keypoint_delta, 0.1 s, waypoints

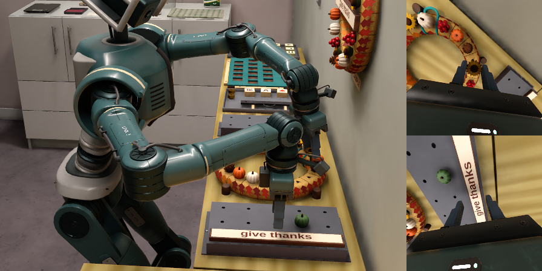R 165 671 1015, 0 100 0, -8 0 -100, 51. L 286 646 1285, 20 98 7, 35 0 -94, 33. Base. Camera 769, 0 43 90, 100 0 0

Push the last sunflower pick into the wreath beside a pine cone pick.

R500520500 L500530500489500530512500470 B499500500
